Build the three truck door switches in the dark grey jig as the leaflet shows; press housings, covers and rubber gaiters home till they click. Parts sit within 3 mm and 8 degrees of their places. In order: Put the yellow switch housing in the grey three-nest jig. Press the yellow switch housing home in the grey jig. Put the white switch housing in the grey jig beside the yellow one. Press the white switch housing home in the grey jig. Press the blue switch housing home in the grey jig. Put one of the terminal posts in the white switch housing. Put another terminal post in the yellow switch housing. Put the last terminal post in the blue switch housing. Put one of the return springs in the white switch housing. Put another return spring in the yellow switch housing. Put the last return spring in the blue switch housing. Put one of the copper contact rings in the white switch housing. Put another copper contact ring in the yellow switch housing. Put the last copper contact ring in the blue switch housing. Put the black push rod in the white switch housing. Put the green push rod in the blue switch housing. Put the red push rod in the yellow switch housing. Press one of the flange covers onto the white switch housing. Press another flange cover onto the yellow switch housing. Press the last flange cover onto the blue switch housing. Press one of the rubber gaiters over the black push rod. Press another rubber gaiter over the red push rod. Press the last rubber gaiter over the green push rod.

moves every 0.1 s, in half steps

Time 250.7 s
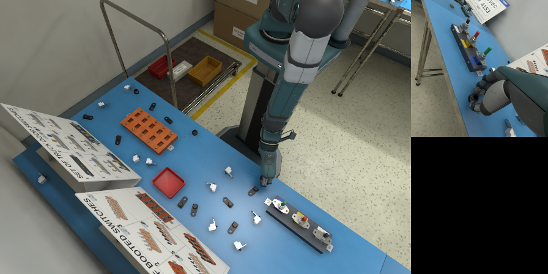C558 R561713339500600500488500401020t515528624i524563626m506565625e561573372

Rt500503500i500495500m500496500
Rt500503500i500495500m500495500
Rt500499500m500495500
Ri500500499m500495500
Rm500495500
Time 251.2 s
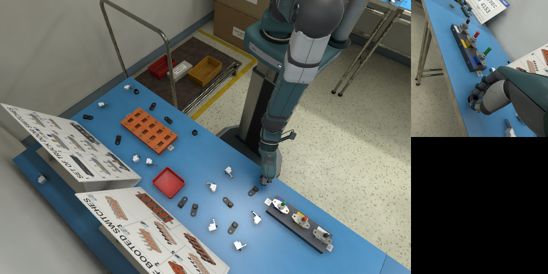C558 R561713339500600500488500401014t515529624i524558626m506558625e561573372

Rt500502500i500498500m500500499
Rt500506499i500496500m500499499
R501496502
R500480500
R500462500m500498499
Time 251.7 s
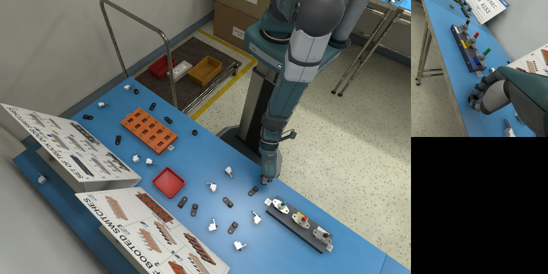C558 R561712339500600500488500401011t515530624i524556626m507557625e561571373

R500446500
R505440494
R523436471500494500500
R544438445498486501500
R564444421498482501500
